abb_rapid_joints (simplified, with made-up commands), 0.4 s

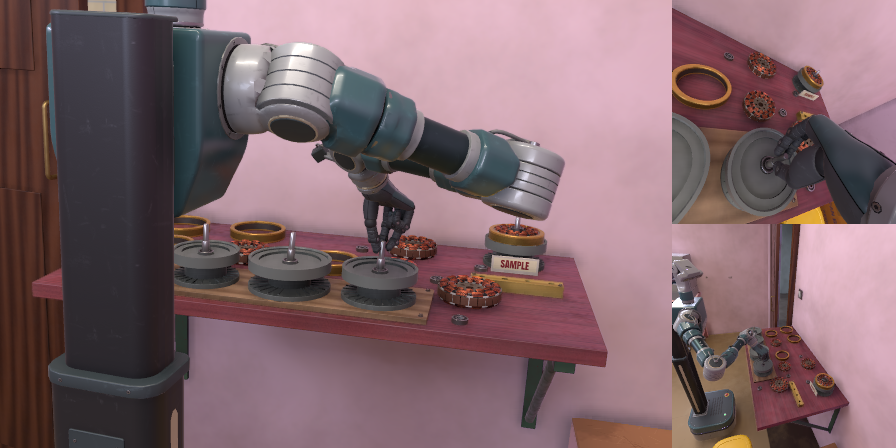R joints 54 57 -69 124 32 -92 89, 492 -198 115, 0 0 -100, 89 -45 0, 7, tips 15 35 124, 23 55 124, 5 58 123, -10 43 56, -22 41 51. Torso joints 736. Base. Camera -814 -446 478, 94 24 -24, 26 -96 4
MoveAbsJ [54.4,56.6,-69.1,124.0,31.8,-92.3,88.7], v10, fine, tool0;
g_MoveTo 7.3;
Set_thumb [15.3,34.5,123.6];
Set_index [23.5,55.3,124.4];
Set_middle [5.4,58.3,122.7];
Set_ring [-10.0,42.7,56.0];
Set_little [-22.0,41.4,51.1];
Set_torso [736.3];
Set_base [0.0,0.0,0.0];

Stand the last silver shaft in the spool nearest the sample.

MoveAbsJ [56.6,56.9,-66.9,125.7,35.1,-95.3,87.6], v80, fine, tool0;
g_MoveTo 24.4;
Set_thumb [15.3,27.8,124.6];
Set_index [23.6,66.6,125.4];
Set_middle [6.6,66.6,125.5];
Set_ring [-9.9,40.7,63.4];
Set_little [-22.1,40.2,55.3];
Set_base [0.0,-0.1,0.0];
